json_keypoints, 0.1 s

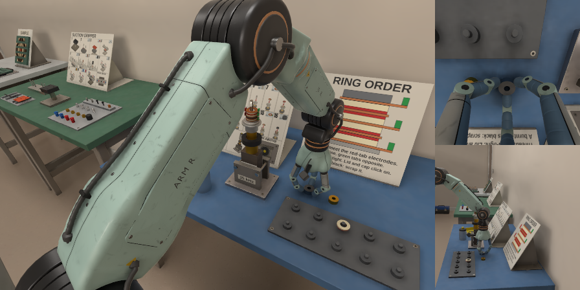R 521 -118 23, -1 0 -100, 50 87 -1, 28, tips 0 -23 146, 19 11 146, -19 10 146. Base. Camera -42 -220 559, 66 50 -57, 55 -83 -8
{"arm": {"points": [521.9, -117.6, 142.5, 509.2, -138.9, 22.7, 533.2, -97.3, 22.4], "thumb": [0.0, -23.1, 145.7], "index": [18.8, 10.5, 146.5], "middle": [-18.9, 10.0, 146.5]}, "base": [0.0, 0.0, 0.000]}

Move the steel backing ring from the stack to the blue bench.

{"arm": {"points": [521.7, -118.0, 163.1, 507.2, -142.2, 43.3, 534.7, -94.6, 42.9], "thumb": [0.0, -26.3, 145.7], "index": [22.4, 12.7, 146.3], "middle": [-22.5, 12.2, 146.4]}, "base": [-0.1, -0.2, 0.000]}
